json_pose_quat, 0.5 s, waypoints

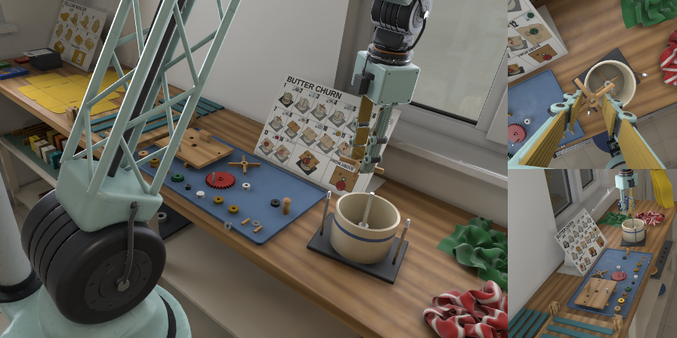R 673 -74 246, 1 2 -100, -55 -84 -2, 41. Base. Camera -148 -395 716, 67 53 -53, 65 -76 7
{"arm": {"position": [0.673, -0.074, 0.246], "rotation": [0.010, -0.958, 0.286, -0.003], "gripper": 0.041}, "base": [0.000, 0.000, 0.000]}

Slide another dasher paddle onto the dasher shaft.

{"arm": {"position": [0.664, -0.127, 0.252], "rotation": [0.000, -0.952, 0.307, -0.001], "gripper": 0.032}}
